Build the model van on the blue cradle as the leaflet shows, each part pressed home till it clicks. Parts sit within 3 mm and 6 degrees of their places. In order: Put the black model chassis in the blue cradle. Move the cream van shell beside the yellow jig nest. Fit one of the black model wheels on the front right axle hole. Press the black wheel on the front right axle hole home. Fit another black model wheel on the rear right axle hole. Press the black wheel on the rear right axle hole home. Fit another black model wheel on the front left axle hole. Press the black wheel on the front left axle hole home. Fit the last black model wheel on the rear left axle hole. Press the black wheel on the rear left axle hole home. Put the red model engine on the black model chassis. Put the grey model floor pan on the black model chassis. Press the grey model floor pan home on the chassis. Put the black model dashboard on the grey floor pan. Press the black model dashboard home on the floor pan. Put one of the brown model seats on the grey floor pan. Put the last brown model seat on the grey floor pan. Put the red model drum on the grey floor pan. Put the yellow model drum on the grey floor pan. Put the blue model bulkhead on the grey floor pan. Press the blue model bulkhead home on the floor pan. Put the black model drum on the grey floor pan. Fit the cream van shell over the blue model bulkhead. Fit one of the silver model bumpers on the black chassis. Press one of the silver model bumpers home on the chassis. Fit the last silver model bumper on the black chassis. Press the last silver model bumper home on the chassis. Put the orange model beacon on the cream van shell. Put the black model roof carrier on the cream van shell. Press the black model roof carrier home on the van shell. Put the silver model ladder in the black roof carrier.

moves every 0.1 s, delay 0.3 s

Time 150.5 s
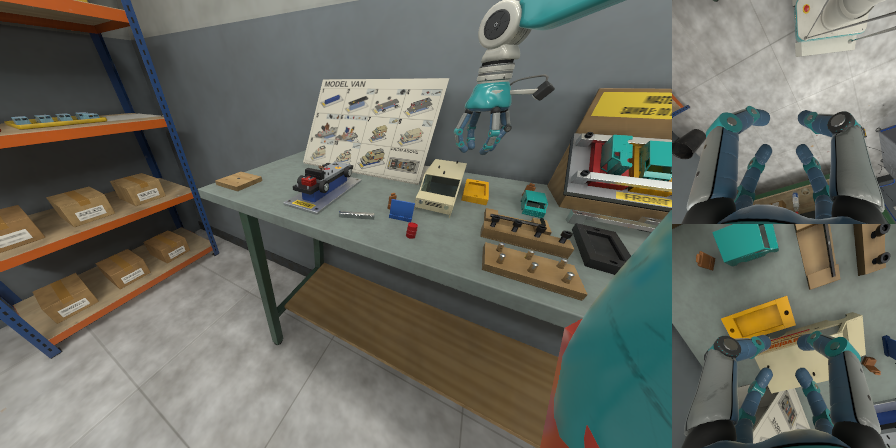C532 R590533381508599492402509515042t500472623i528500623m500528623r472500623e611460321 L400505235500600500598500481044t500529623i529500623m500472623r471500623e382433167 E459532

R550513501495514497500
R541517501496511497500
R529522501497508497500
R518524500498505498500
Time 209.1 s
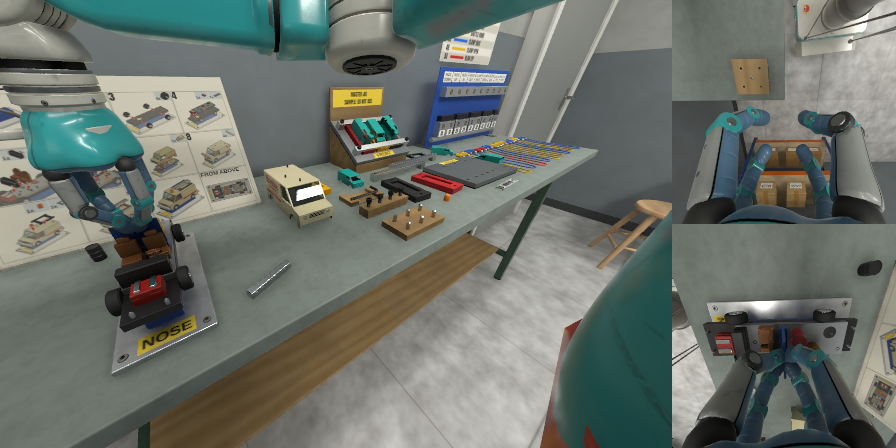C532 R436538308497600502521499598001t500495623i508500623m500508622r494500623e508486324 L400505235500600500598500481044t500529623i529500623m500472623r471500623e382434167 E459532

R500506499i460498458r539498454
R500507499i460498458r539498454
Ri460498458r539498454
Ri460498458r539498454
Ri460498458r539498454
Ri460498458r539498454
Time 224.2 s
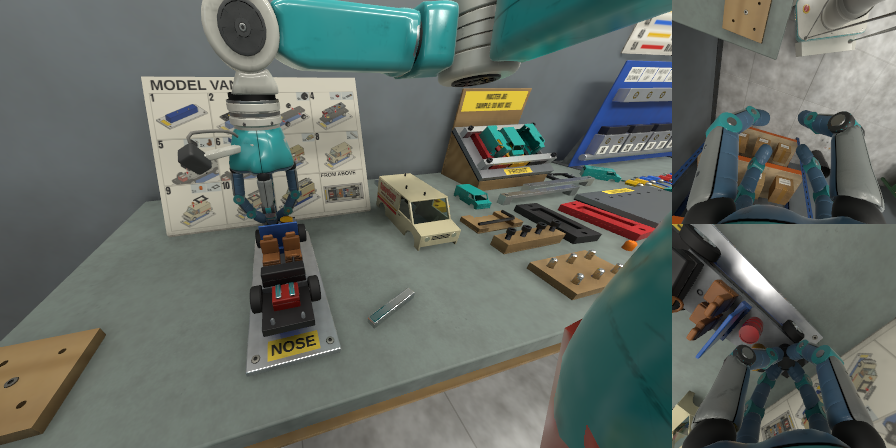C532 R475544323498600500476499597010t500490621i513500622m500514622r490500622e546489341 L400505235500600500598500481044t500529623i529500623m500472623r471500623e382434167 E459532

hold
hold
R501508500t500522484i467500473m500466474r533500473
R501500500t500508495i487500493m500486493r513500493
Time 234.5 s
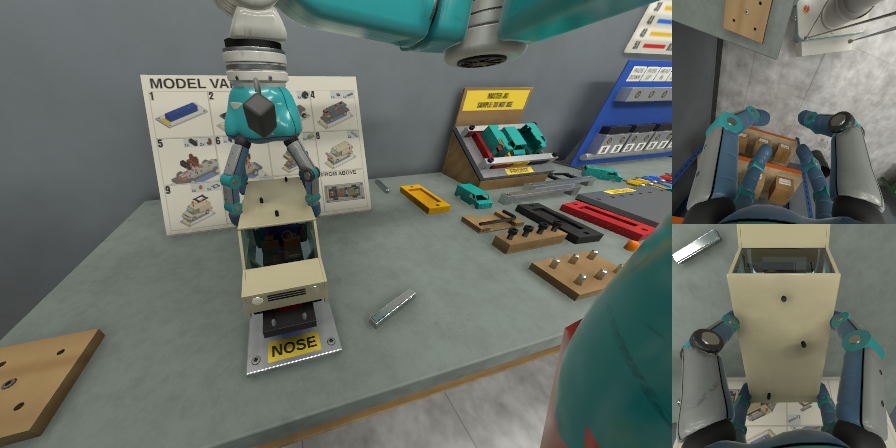C532 R480534317499600499414500551109t500439624i561500624m500561624r439500624e548483342 L400505235500600500598500481044t500529623i529500623m500472623r471500623e382434167 E459532

R501502499i442502488r558502487e500499500
R501502499i442502488r559502487e499498500
R500501500i442502488r559502487
R500501500i442502488r558502487
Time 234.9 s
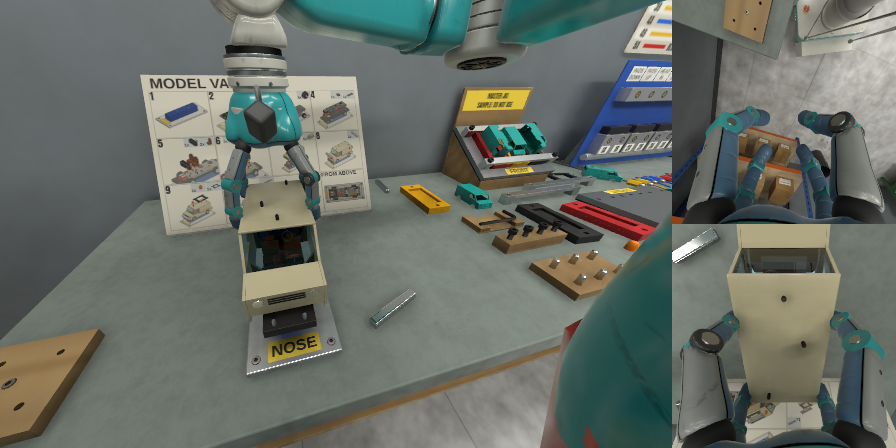C532 R480536317499600499414500551109t500439624i561500624m500561624r439500624e548484342 L400505235500600500598500481044t500529623i529500623m500472623r471500623e382434167 E459532

R501500499i442502487r558502487
Ri442502487r558502487
Ri442502488r559502487
Ri442502488r559502487
R500500499i442502488r559502487
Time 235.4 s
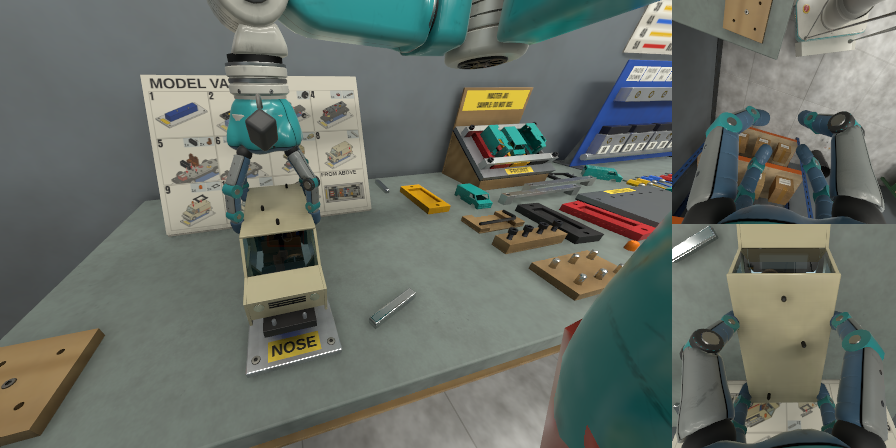C532 R479537317499600499414500551109t500439624i561500624m500561624r439500624e548484342 L400504235500600500598500481044t500529623i529500623m500472623r471500623e382434167 E459532

R500502499i442502488r559502487
R501505499i442502488r558502487
R501508499i442502488r558502487
R501511499i442502488r559502487
R501514499
R501516500
R501516500499501499500
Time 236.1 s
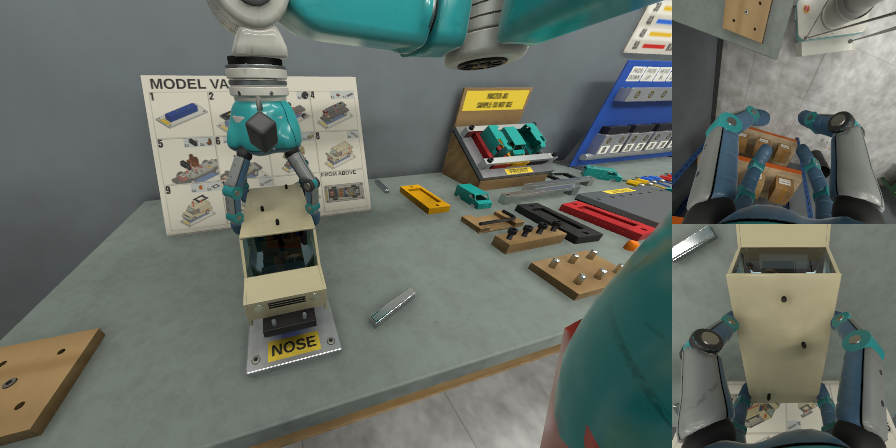C532 R479537317499600499414500551109t500439624i561500624m500561624r439500624e548484342 L400504235500600500598500481044t500529623i529500623m500472623r471500623e382434167 E459532

hold
hold
R501517500
R501518500
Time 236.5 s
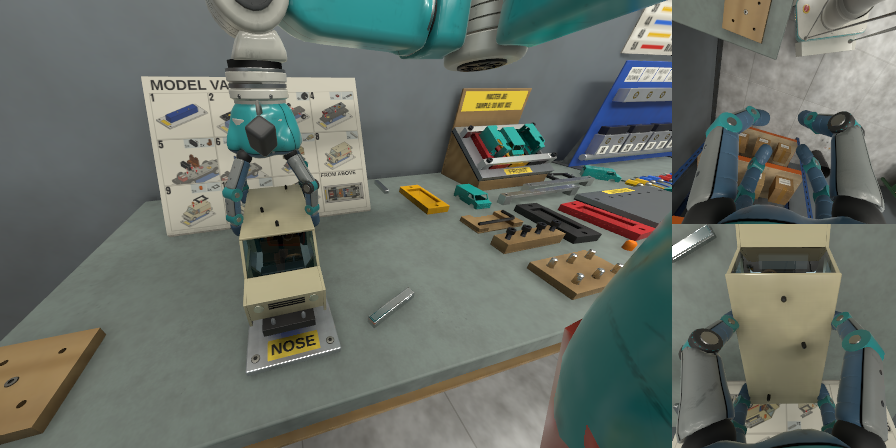C532 R479538318499600499414499551109t500439624i561500624m500561624r439500624e547485342 L400505235500600500598500481044t500529623i529500623m500472623r471500623e382434167 E459532

R501519500
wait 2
R501509500t500521501i468500500m500468500r532500500
R501500500t500499500i500500501m500500501r500500501
R501499500t500498500i501500500m500501500r499500500
R501499500500500500500t500498500i502500500m500502500r498500500
Rt500498500i503500500m500502500r497500500
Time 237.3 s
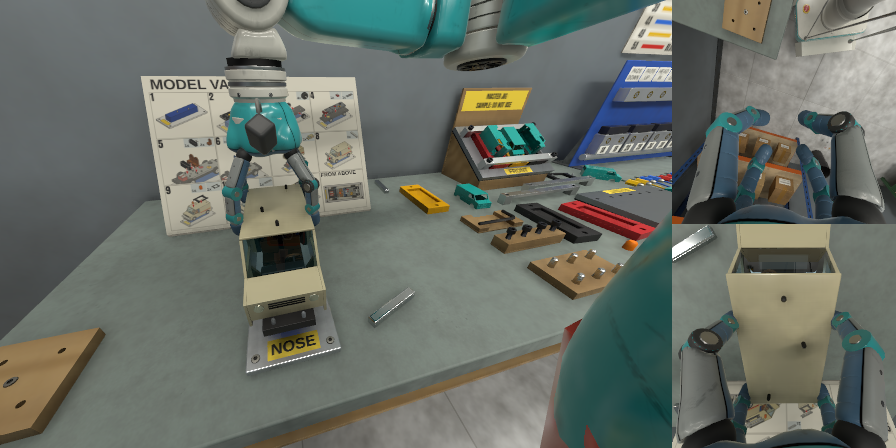C532 R479537317500600499414500552112t500437623i562500624m500562624r438500624e548484342 L400504235500600500598500481044t500529623i529500623m500472623r471500623e382434167 E459532

Rt500492499i507500500m500507500r492500500
Ri508500500m500508500r492500500
Rt500496500m500505500r497500500
R500496499i500500499m500500499
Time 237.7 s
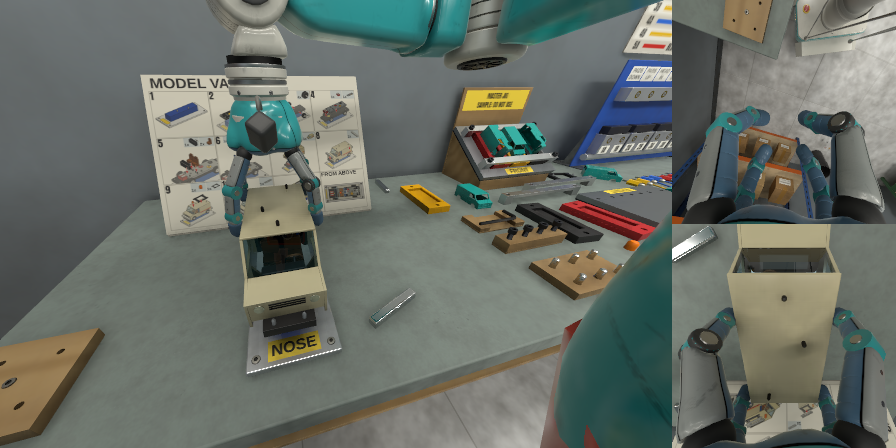C532 R480537317500600499414500552122t500432623i567500624m500567623r433500624e548484342 L400504235500600500598500481044t500529623i529500623m500472623r471500623e382434167 E459532

R500486499t500501501i498500500m500498500
R501473499500501500500t500501500
R508464495497502498500
R518461490495504496500
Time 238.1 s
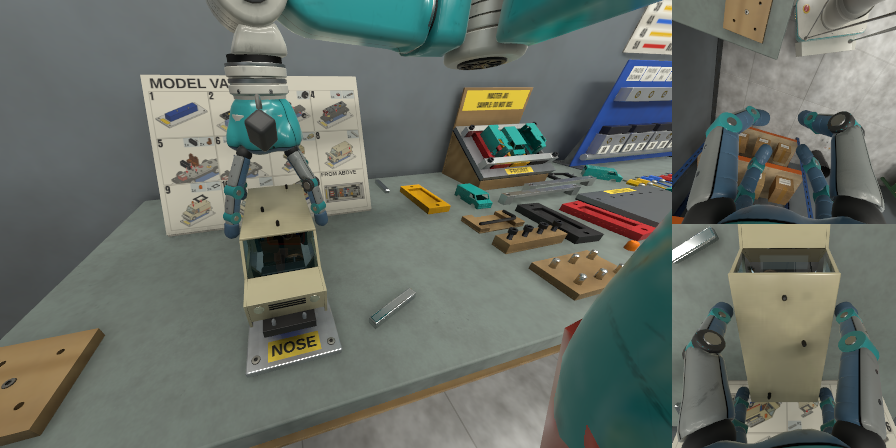C532 R479535317500600499414500552126t500428623i571500624m500571623r430500624e548483342 L400504235500600500598500481044t500529623i529500623m500472623r471500623e382434167 E459532

R534468482492507492500
R547479475489509489500
R554494472487511487500
R554507472486512486500
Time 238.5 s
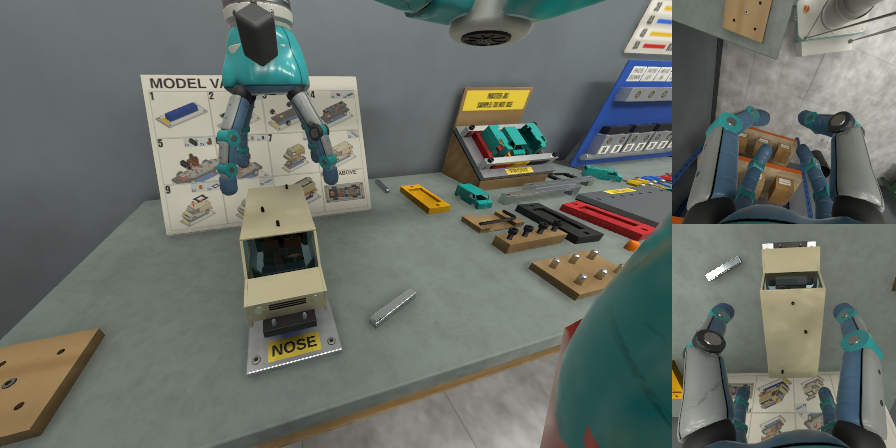C532 R487520313506599491418509557126t500429623i571500624m500571623r430500624e551476343 L400504235500600500598500481044t500529623i529500623m500472623r471500623e382434167 E459532

R547524475487511485500
R536538481488510485500
R524544487490509486500
R514544493492507489500
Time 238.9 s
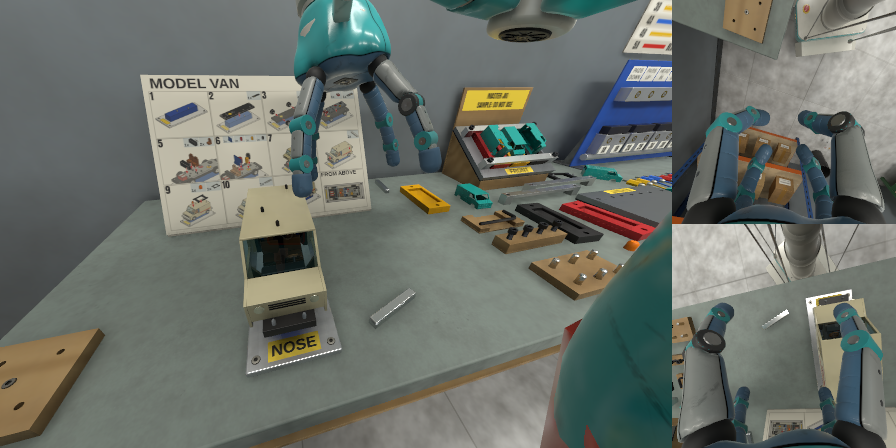C532 R509523301522593471433536565126t500429623i571500624m500571623r430500624e565478343 L400504235500600500598500481044t500529623i529500623m500472623r471500623e382434167 E459532

R507539497495505492500
R504534498497503494500
R502527499498502497500
R501520499
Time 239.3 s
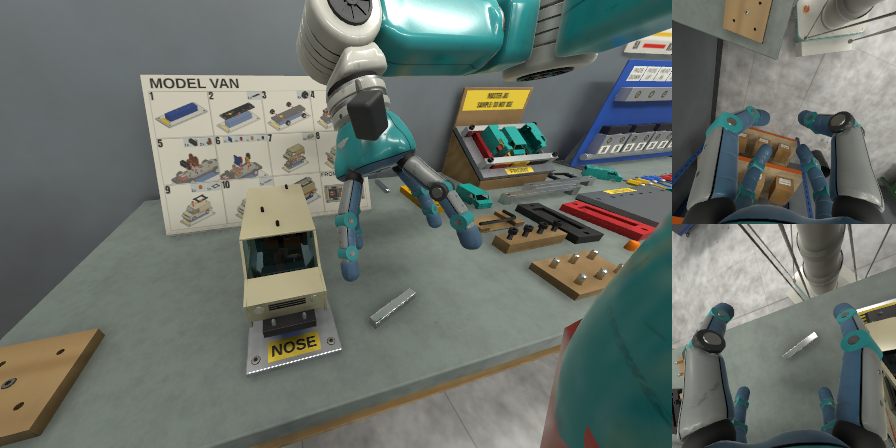C532 R517541296533584456448555566126t500429623i571500624m500571623r430500624e568490340 L400504235500600500598500481044t500529623i529500623m500472623r471500623e382434167 E459532

R501511499
hold
R500499500500500500500
hold
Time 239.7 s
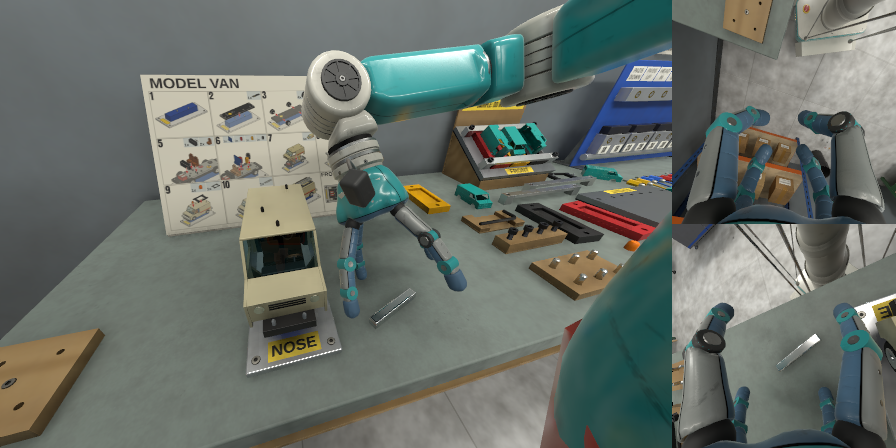C532 R518551296534582454451557565126t500429623i571500624m500571623r430500624e568495339 L400504235500600500598500481044t500529623i529500623m500472623r471500623e382434167 E459532

Rt500492497i498500499m500496500r502500499
Rt500481490i494500501m500485504r506500501
Rt500475483i493500501m500479504r507500501
Ri492500501m500479503r508500501
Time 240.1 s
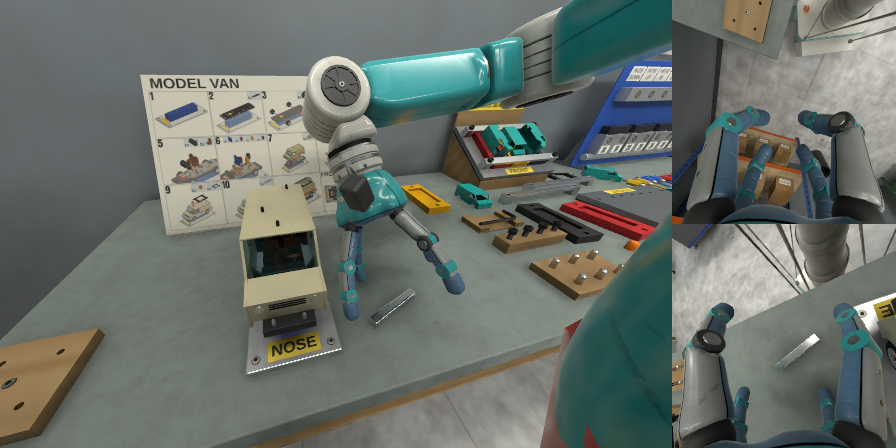C532 R518551296535582454451557565126t500427622i570500624m500570623r430500624e568495339 L400504235500600500598500481044t500529623i529500623m500472623r471500623e382434167 E459532

Ri493500500m500479501r507500500
Ri493500500m500479499r506500500
Ri493500499m500479497r506500499
Ri493500499m500480496r506500499
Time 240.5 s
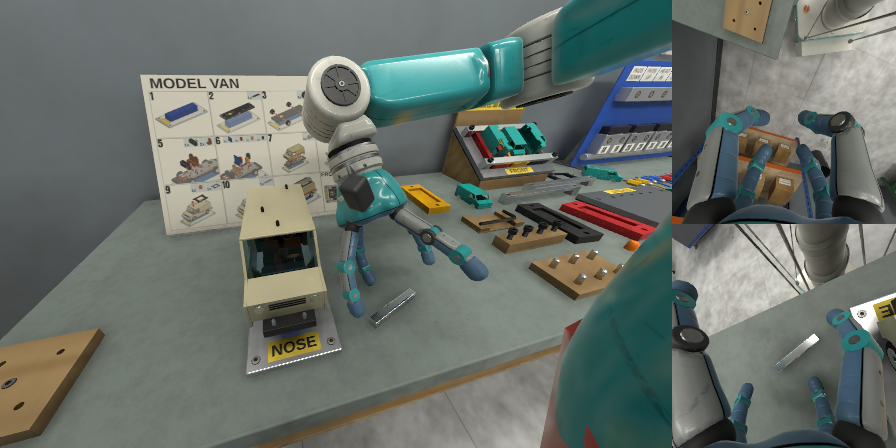C532 R518551296535582454451557565126t500403606i561500624m500546627r440500624e568495339 L400504235500600500598500481044t500529623i529500623m500472623r471500623e382434167 E459532

Ri494500499m500480494r506500499
Rm500481493
Ri499500500m500482492
Rm500483490
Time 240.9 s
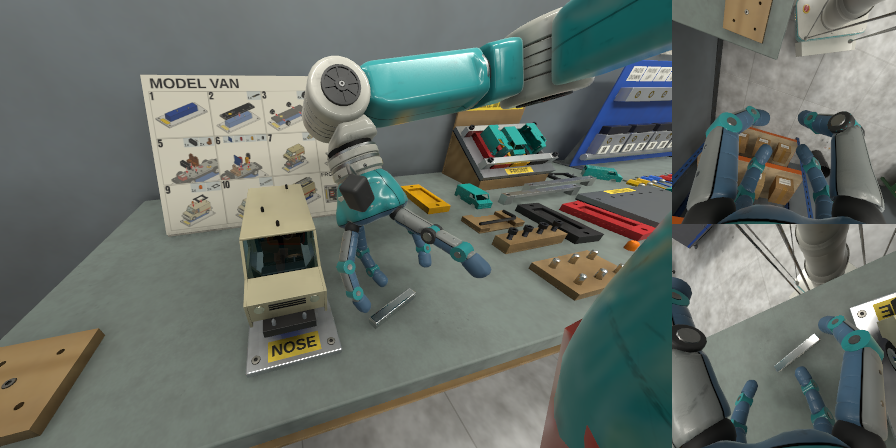C532 R518551296535582454451557565106t500402605i552500623m500521623r447500624e568495339 L400504235500600500598500481044t500529623i529500623m500472623r471500623e382434167 E459532

Rm500484489
R501500499m500485488
R501505499m500487487
R502511500m500488486
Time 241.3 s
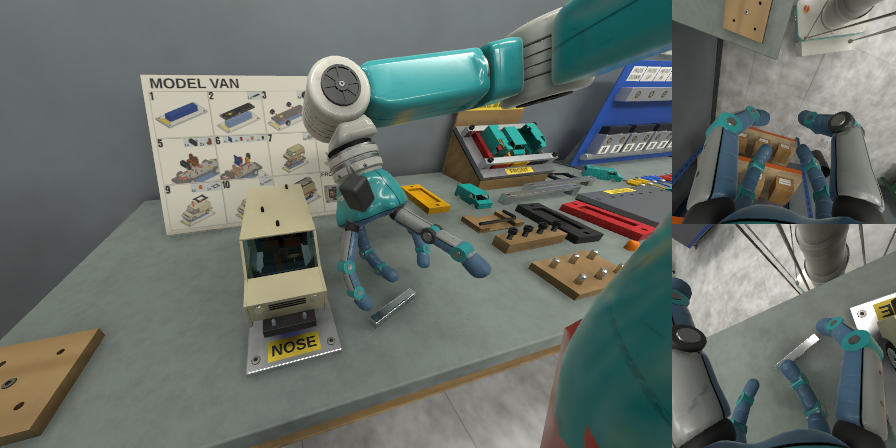C532 R518551296535582454451557565084t500402605i552500623m500500612r449500623e568495339 L400504235500600500598500481044t500529623i529500623m500472623r471500623e382434167 E459532

R502516500m500490486
R501518500m500494488
R500516500m500497491e497506498
R500513500m500499492
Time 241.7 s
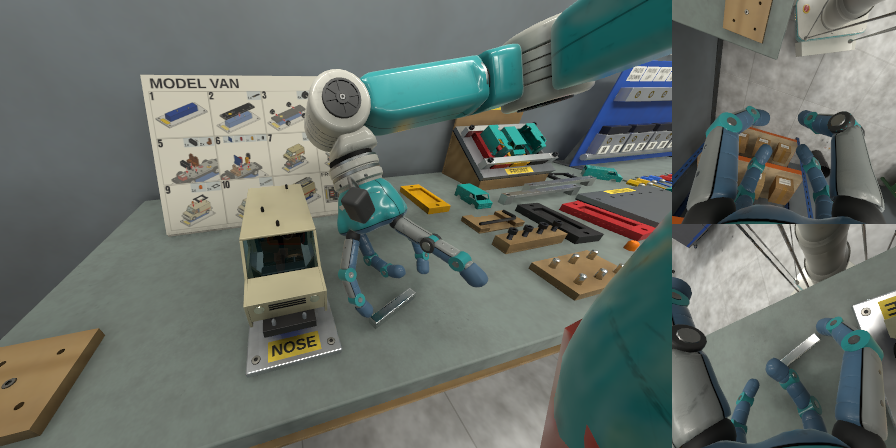C532 R518555296535582454451558565069t500402605i552500623m500485596r449500623e568497338 L400504235500600500598500481044t500529623i529500623m500472623r471500623e382434167 E459532

R500508500m500500493
R501505499m500500493
Rm500501494
hold
